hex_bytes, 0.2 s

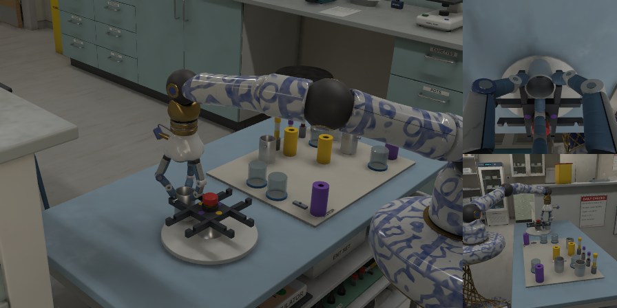R -88 675 1191, 0 100 0, 96 0 27, 41, tips 0 -27 145, 25 14 145, -25 15 146. Base. Camera 764, 1 44 90, 100 -3 0

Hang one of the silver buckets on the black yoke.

800800800800800800B5480078C8268AB85084375585E842800800800
